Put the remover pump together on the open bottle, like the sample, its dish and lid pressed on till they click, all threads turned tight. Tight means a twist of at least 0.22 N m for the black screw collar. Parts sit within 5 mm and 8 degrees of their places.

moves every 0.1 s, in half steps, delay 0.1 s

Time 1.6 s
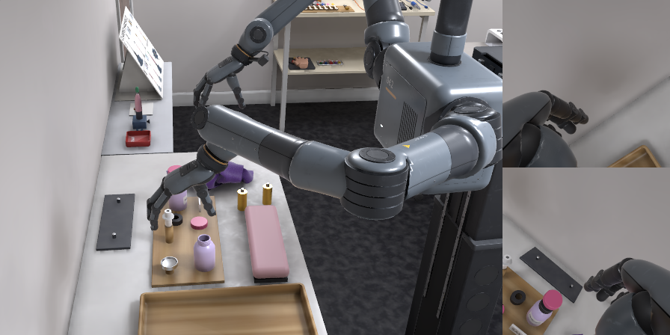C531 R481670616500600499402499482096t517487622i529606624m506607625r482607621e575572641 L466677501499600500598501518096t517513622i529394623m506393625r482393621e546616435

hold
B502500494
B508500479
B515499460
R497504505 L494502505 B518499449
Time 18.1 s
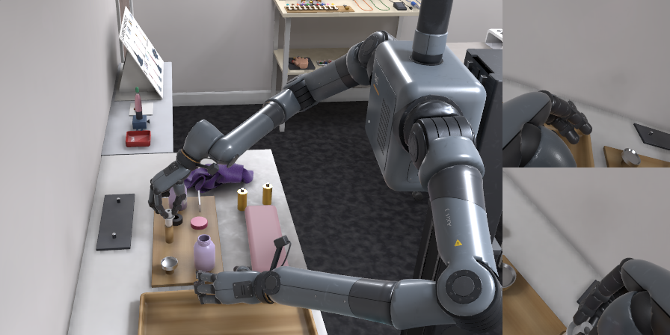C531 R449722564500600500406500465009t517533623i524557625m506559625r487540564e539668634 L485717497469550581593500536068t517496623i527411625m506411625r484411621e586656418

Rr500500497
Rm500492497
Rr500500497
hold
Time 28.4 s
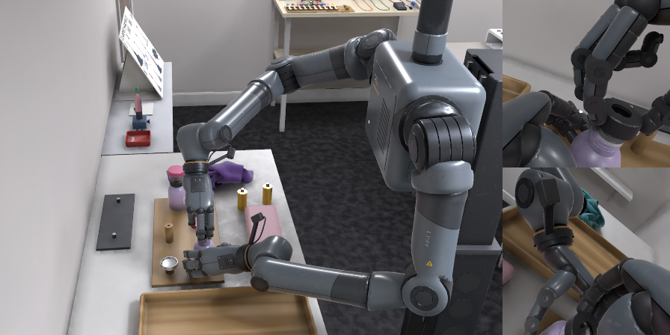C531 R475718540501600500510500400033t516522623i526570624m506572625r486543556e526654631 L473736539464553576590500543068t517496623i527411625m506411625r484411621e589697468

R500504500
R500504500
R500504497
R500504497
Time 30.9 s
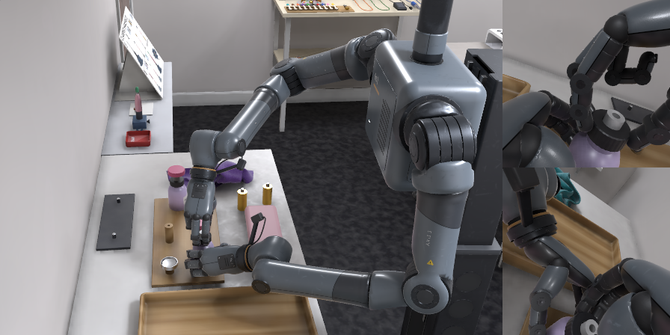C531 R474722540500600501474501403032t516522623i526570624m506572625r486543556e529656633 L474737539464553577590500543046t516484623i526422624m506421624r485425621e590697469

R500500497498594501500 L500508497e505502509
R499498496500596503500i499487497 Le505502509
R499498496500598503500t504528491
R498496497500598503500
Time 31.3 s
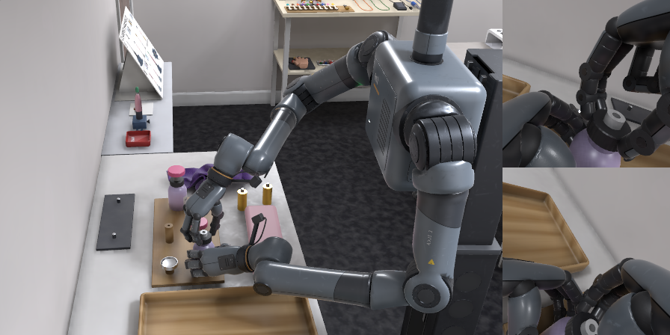C531 R474722539501600500418501443032t515523623i526570624m506573625r486543556e539669633 L474737539463553577590501543046t517485623i526423624m506421624r485426621e590697470

R498496497500598503500t504525493i499488497m500484495 Lt503463489i498521496m500512498
R496496498500598503500t504524493i499489497m500485495
R497496500501598502500t503523494m500486495e502536406 Lt502464490i498520496m500511498
R497494500501596502500t503522494i499490497 Lt502465491
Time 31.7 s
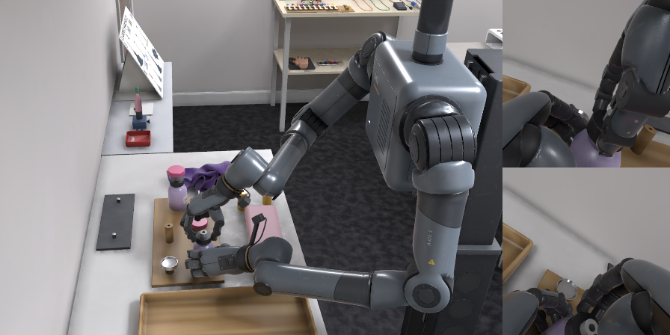C531 R474722539500600499401501512032t516523623i526570624m506573625r486543556e544683617 L474737539463553577590501543046t517485624i526423625m506421624r485427621e590697470

R497494500501596502500t502521495i499490498 Lt502466491i499519496
R498494501501596502500m500487496 Lt502467491
R500494500501566502500t502523494m500486496e494498428
Lt502467492m500510498r500503499
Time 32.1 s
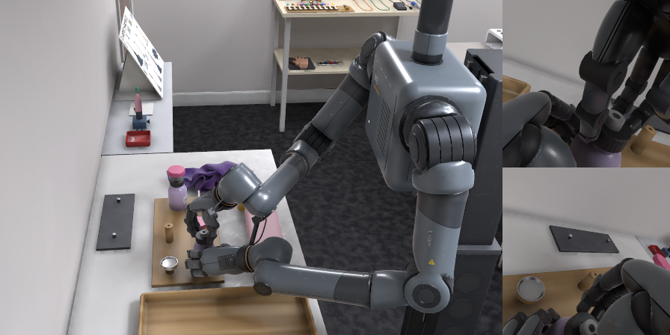C531 R473722539500600499431501572033t516522624i526570625m506572625r486543556e544687595 L474737539463553577590501543046t517485624i526423625m506421624r485427621e591697470

Li499518497
hold
Rt502518495i499491498m500489496 Lt502468492
R502496499500502500500t501508498i500496499m500495498
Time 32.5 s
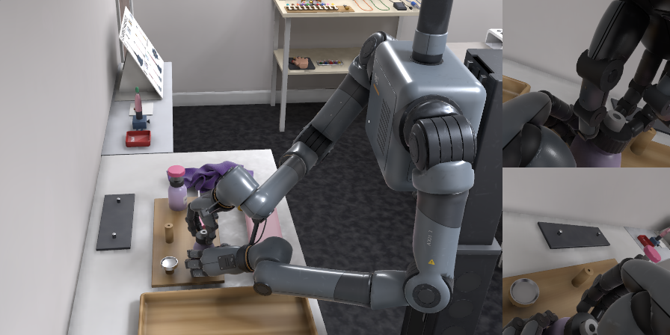C531 R473722539500600500435500576033t517523624i526570625m506572625r486543556e544687592 L474737539463553577590501543047t517485624i526423625m506421624r485426621e591697470

R500496500500504500500t500499500i500501500m500501500
hold
R500494500500498500500t500499500i500502500m500502500 Lt503467491i499518496
R502482499500484500500t500498500i500502500m500502500
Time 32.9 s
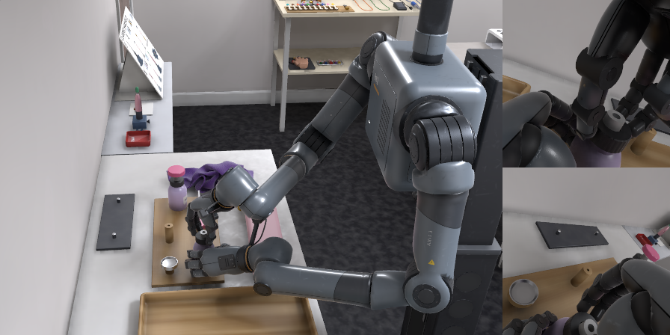C531 R473722539500600500436500577037t517520624i526572625m506574625r486543556e544687592 L474737539463553577590501543046t517485624i526423625m506421624r485427621e591697470

R502470499502468499500t500495500i500504500m500504500r500500501
R500478500502442499500t500493500i501506500m500505500r500499505 Lt502465491i499519496m500511498
R500492500500414500500t500495500m500504499e498490594
R501500502499402498500m500502499r500499505e499480608
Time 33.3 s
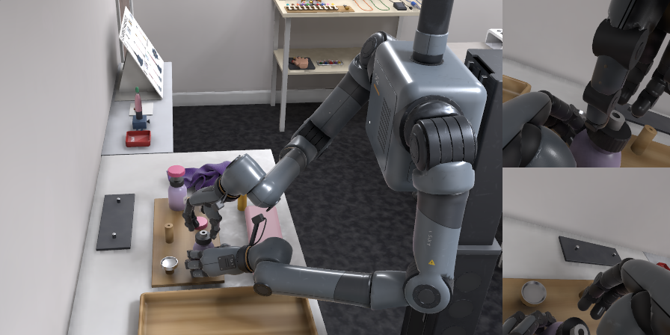C531 R474717539500600501414499551046t517515624i526577625m506579625r487542559e543686599 L474737539463553577590501543046t517485624i526423625m506421624r485427621e590697470

R503502500500398497500r500499505
R503502500500396497500r500499505
R503502500499398498500r500499504
R500502500499398498500e482440578 Lt502467491
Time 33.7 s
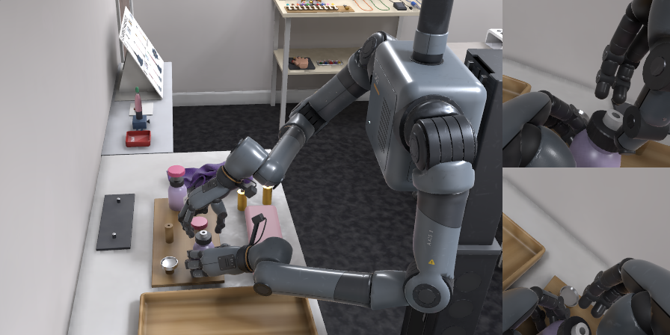C531 R474718539500600501403500476049t517514624i526579625m506580624r487540565e543680621 L474737539463553577590501543046t517485624i526423625m506421625r485427621e590697470

R500502503499396498500
R498500504498400497500
R498500504499402496500m500499500
R497500505500404497500
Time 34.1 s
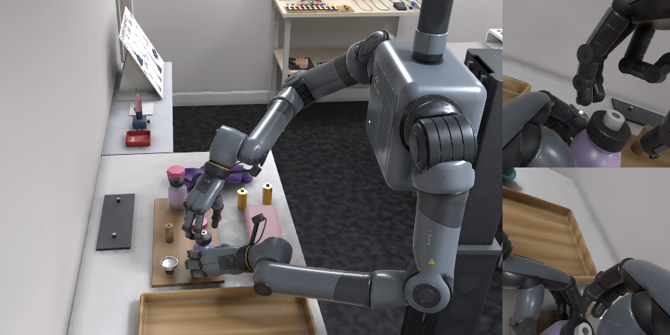C531 R475718539500600501446501416049t517514624i526579625m506580624r487540566e537666634 L474737539463553576590501543046t517485624i526423625m506421625r485427621e590697470

R495500504500406497500e451450480
R495500504499406496500
R498498501499402496500
R497496500499398496500
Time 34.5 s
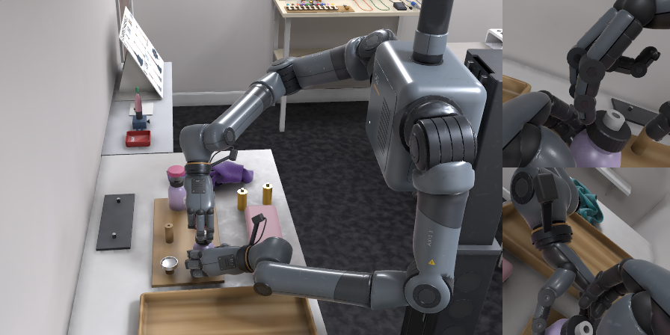C531 R475718540499600502506502400049t517514624i526579625m506579624r487540566e526654631 L474737539463553576590501543046t517485624i526423625m506421625r485427621e591698470

R497498500499396496500
R496498501500396497500
R496498501503396498500
R497502500503412498500
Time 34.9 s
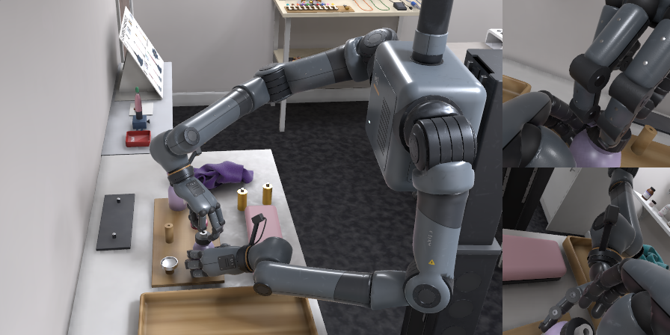C531 R474718541499600499580501440049t517514624i526579625m506579624r487540566e517652613 L474737539463553576590501543046t517485624i526423625m506421625r485427621e591698470

R499512498503436498500
R498518501502456499500
R498518501502462499500
R497512500502470499500
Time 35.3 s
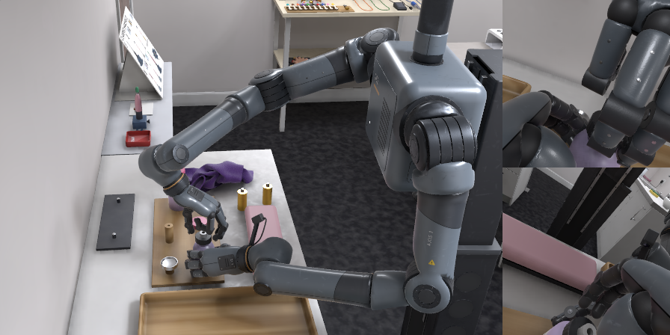C531 R474720541500600500598500482049t517514624i526579625m506579624r487540566e514650597 L474737539463553577590501543046t517485624i526423625m506421625r485427621e591698470

R499506498
hold
R498500501501500502500
hold
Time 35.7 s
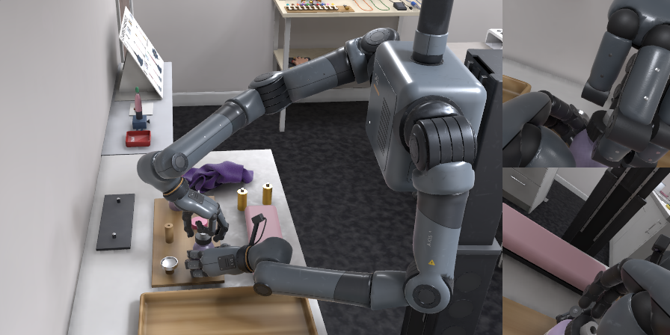C531 R474722540500600500600500492049t517514624i526579625m506579624r487540566e513650592 L474737539463553577590501543046t517485624i526423625m506421625r485427621e591698470

R500500500500500500500
hold
R497502500t500505500i500495500m500495500
R494502499
R493500498t500505500i500495500m500495500
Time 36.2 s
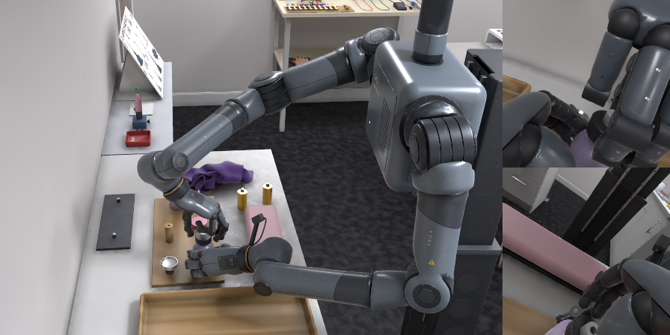C531 R474722540500600500600500492047t517514624i526579625m506578624r487540566e513650592 L474737539463553576590501543046t517485624i526423625m506421625r485427621e591698470

Rt500504500i500495500m500495500
Rt500504500m500500499 Li499518496m500510498r500502500
Rt500501500i500499500m500499500
R500502500500524500500t501506499i500497499m500496499r500500499e499498521
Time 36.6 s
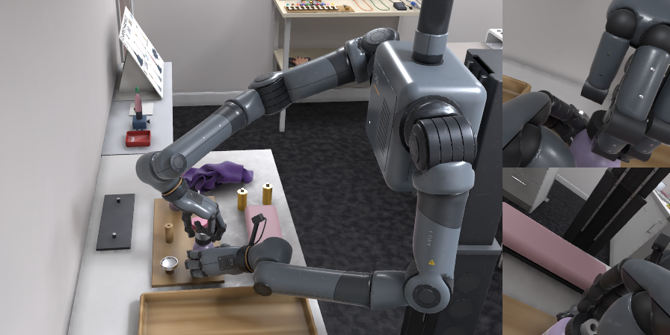C531 R473722540500600500600500492037t517520624i526572625m506575625r487540566e513650591 L473737539463553577590501543046t517485624i526423625m506421625r485427621e590698470

R502504499500564500500t501513497i500493498m500492498r500500497
R503504500498594501500t502520495i499490498m500488497
R504504502498604501500t502520495i499490498m500488497r500500497
R503502500498604501500t501520495i499490498m500487497r500500497e534518611 Lt502466491i499520496m500511498
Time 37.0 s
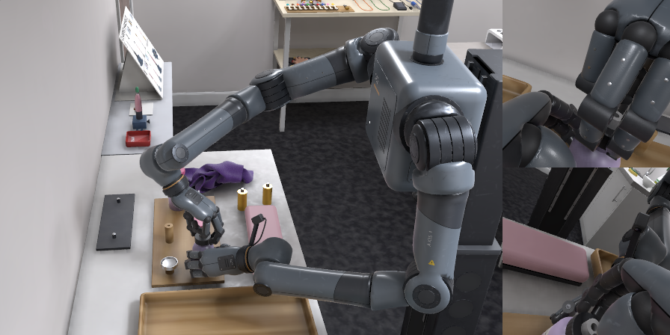C531 R474722540500600501588501453033t517523623i526570624m506574624r487540564e515652603 L473737538463553577590500543046t517484623i526422625m506421625r485426621e590697470

R503502498498606501500t501519495m500488497
R502504499497606502500t501517496i499492498m500489497r500500497
R502504499497606502500t501515497i499493499m500491498r500500497
R502504499498602501500t501513497i500494499e556530561
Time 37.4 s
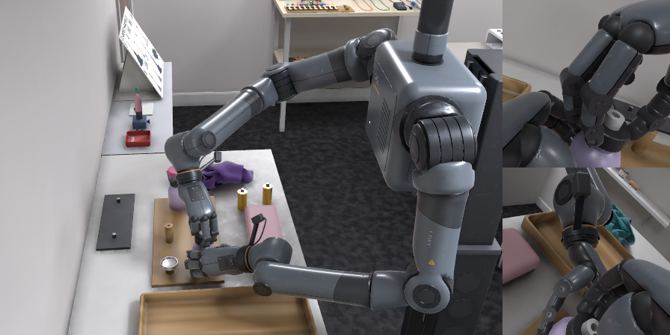C531 R474722540500600501529501404032t517523623i526570624m506573624r487540561e523656625 L473737539463553577590501543046t517484623i526422625m506421625r485426621e590697470

R500502497498598501500t501512497i500495499m500492498r500501498
R500502497498598501500t501509498i500495499m500493498r500501498e559560520
R500502497498600504500i500496499
R499500498500604503500t501508498r500501499
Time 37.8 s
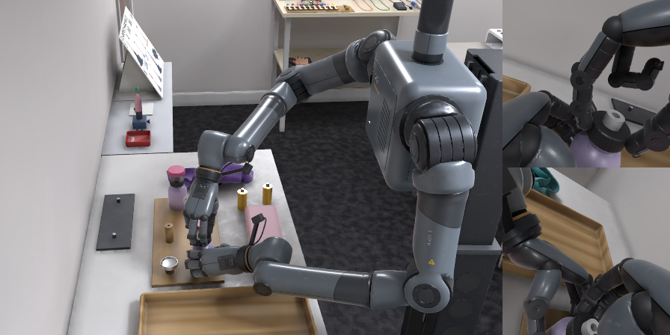C531 R475722539501600501456501410033t517523623i526570624m506574625r487541558e535664634 L473737539463553577590501543046t517484623i526422625m506421625r485426621e590697470

R499500498500606503500t501509498
R496500498500606503500t501510498i500495499m500492498r500502499
R496498498501606504500t501511498i500494499m500491498
R497498500502606503500t501512498e512542406 Lt502467491i499519496
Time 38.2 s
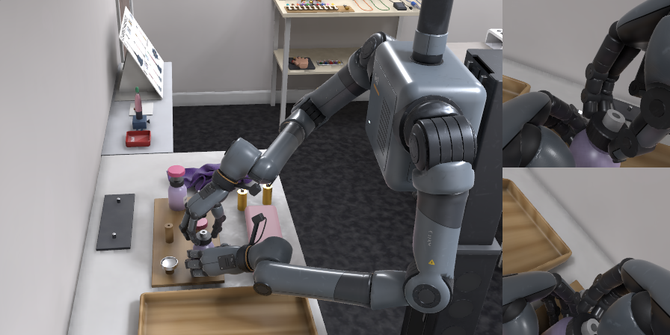C531 R474722539501600499406501467033t517523623i526570624m506574625r487542557e546681624 L474737539463553576590501543046t517484623i526422625m506421625r485426621e591698470

R497498502501604502500
R497498502501604502500t501511498e491514398
R498498501501606502500
R500498503503590500500t500509498i500495499m500492497e490498406
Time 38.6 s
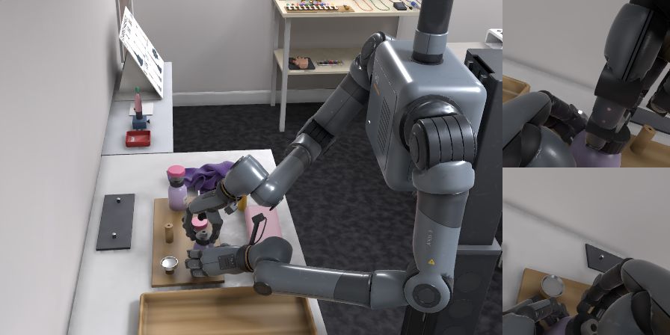C531 R473723539500600499410501544033t517523623i526570624m506574625r486543556e547688603 L474737539463553577590501543046t517485623i526423625m506421625r485426621e590697470

R501496502503548500500t500508499m500493498
Ri500496499
Rm500494498 L500508500
Rt499508498
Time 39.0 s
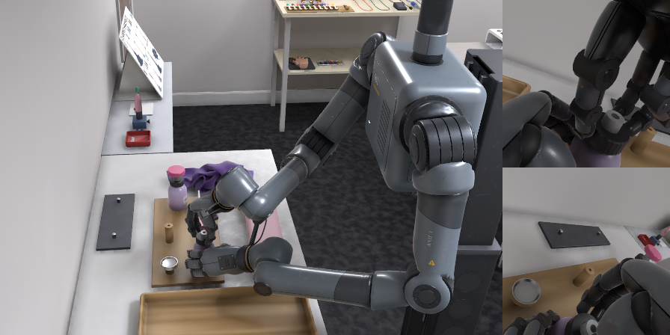C531 R473723539500600499435500576033t517522624i526570624m506573625r486543556e545687591 L474737539463553577590501543046t516485623i526423625m506421625r485426621e591697470

Rt500505499i500498500m500496499
R500498500502502499500t500501500i500499500m500499500
Rt500499500i500501500m500501500
Rt500498500i500501500m500501500
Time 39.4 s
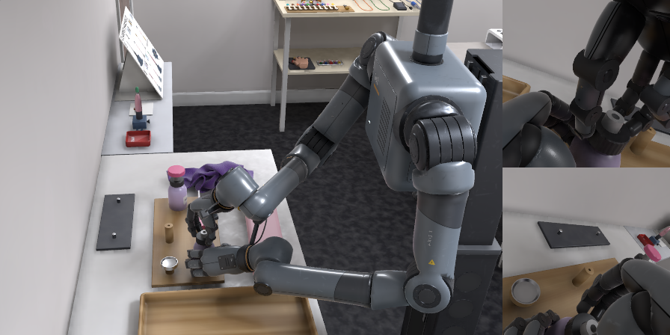C531 R473723539500600500436500576034t517522624i526571625m506574625r486543556e545687591 L474737539463553577590501543046t516485623i526423625m506421625r485426621e591697470

R501492502500492500500t500498500i500502500m500502500
R502476499500476500500t500497500i500502500m500503500
R502472499502456499500t500494500i501506500m500505500r500499503
R502484499502428499500m500503500r500498506
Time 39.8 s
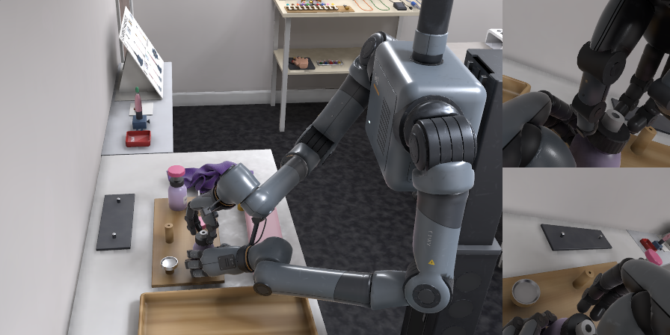C531 R473720539500600500430500571039t517519624i526573625m506576625r486543556e545687593 L474737539463553577590501543046t517485623i526423625m506421625r485426621e590697470

R501498502500406500500t499496500m500502499r500497506e501490604
R503502500499398498500m500500499r500498507
R503502500500396497500
R503502500500398497500r500500504e493458595
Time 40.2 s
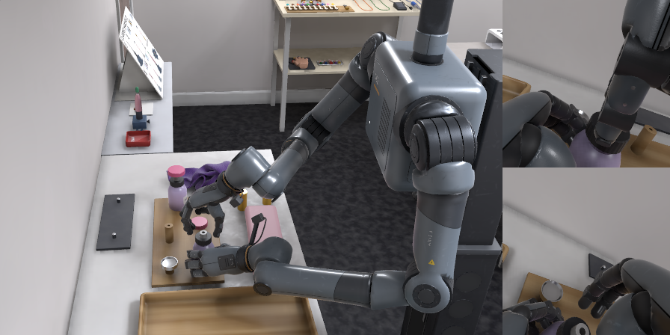C531 R474718539500600501401500515048t517514624i526579625m506579625r487540563e545685612 L474737539463553576590500543046t517485623i526423625m506421625r485426621e590698470

R501502502499398498500
R501502502499396498500
R500500503499398498500
R500500503498398497500
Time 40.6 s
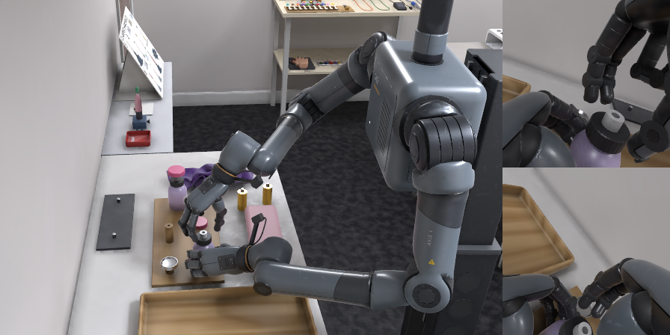C531 R475718539500600502419501441049t517514624i526579625m506579624r487540567e542674630 L474737539463553576590500543046t517485623i526423625m506421625r485426621e590697470

R498502504499398496500
R497500505500402497500
R495498504499402496500e449460464
R496498501499400496500
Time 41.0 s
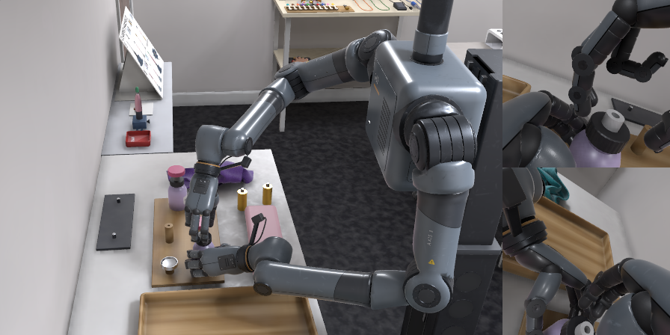C531 R475718540499600502482501402049t517514624i526579625m506579624r487540567e530658634 L474737539463553576590500543046t517485623i526423625m506421625r485426621e591697470

R497498500499396496500
R497498500500398497500
R497498500500398497500
R497498502502396496500 Lt503466491i499519496r499503500
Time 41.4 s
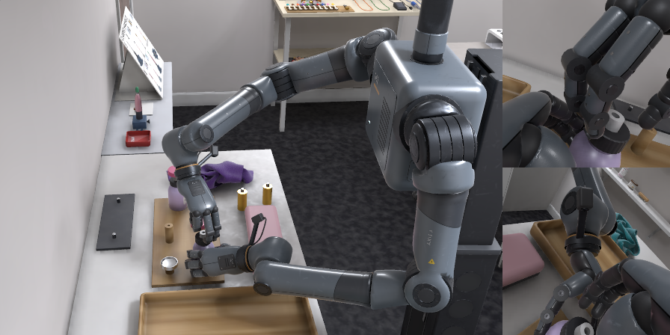C531 R475718540499600500554501416049t517514624i526579625m506579624r487540567e520654620 L473737539463553576590500543046t517485623i526423625m506421625r485426621e590697470

R497500500502404496500
R497508500502428499500
R498518501502450499500
R498520501502460499500
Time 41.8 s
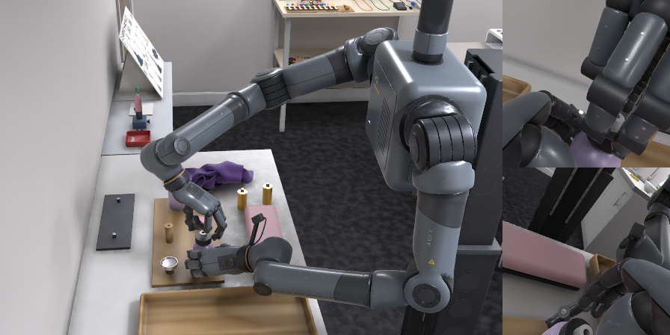C531 R474719540500600499595500469049t517514624i526579625m506579624r487540567e514651601 L473737539463553576590500543046t517485623i526423625m506421625r485426621e590697470

R499516498502466499500
R499508498503482500500
hold
R498500501500500500500
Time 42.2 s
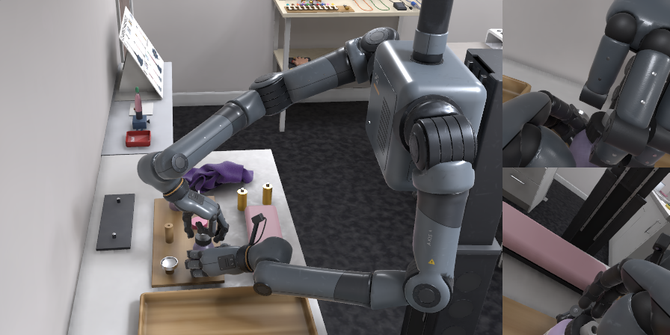C531 R474722540500600500600500492049t517514624i526579625m506579624r487540567e514651592 L474737539463553576590501543046t517485623i526423625m506421625r485426621e590697470

hold
hold
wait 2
R499500498
hold
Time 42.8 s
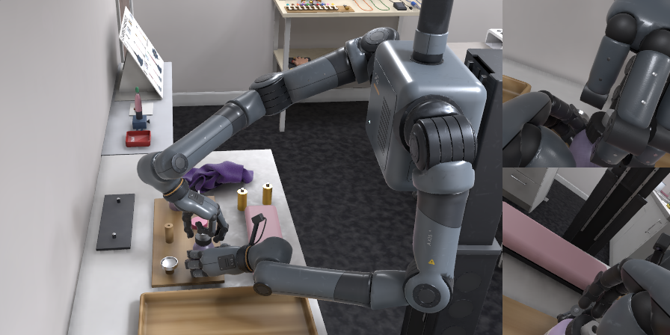C531 R474722540500600500600500492049t517514624i526579625m506579624r487540567e514651592 L474737539463553576590501543046t517485623i526423625m506421625r485426621e590697470

hold
R497502500t500501500i500499500m500499500
R496502498t500507500i499493500m500494500
R496500498t500512500i499489500m500489500
